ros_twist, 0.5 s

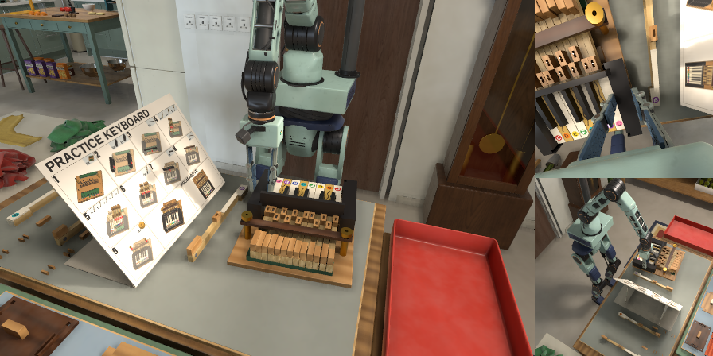R 456 19 87, 3 1 -100, 10 -100 0, 35. Base. Camera 1150 294 579, -79 -30 -54, -35 94 0

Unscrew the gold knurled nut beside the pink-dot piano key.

twist: {linear: {x: -0.039, y: 0.003, z: 0.000}, angular: {x: 0.00, y: 0.00, z: -0.13}}
gripper: {position: 0.023}
cmd_vel: {linear: {x: 0.000, y: 0.000}, angular: {z: 0.000}}
